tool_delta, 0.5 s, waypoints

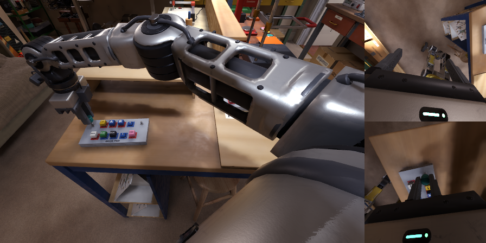R -306 371 344, 0 100 0, -5 0 100, 20. L -422 119 -64, 0 100 0, 62 0 78, 110. Base. Head -34 49. Camera 434, 0 75 66, 100 0 0

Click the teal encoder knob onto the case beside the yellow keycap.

R499501507500516500487 L500500500 B500500500
